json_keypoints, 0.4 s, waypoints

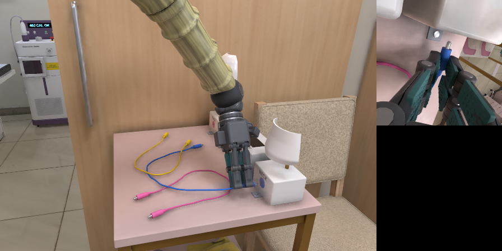R 852 -99 845, -6 -57 -82, -8 -81 58, 11. Base. Camera 526 -626 1253, 30 87 -39, 94 -33 1
{"arm": {"points": [859.0, -30.4, 942.7, 852.9, -86.8, 835.8, 850.6, -111.7, 853.5]}, "base": [0.0, 0.0, 0.000]}

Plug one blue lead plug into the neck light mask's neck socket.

{"arm": {"points": [879.3, -32.5, 943.2, 873.7, -93.1, 839.3, 872.0, -109.3, 850.8]}, "base": [0.1, 0.0, 0.000]}
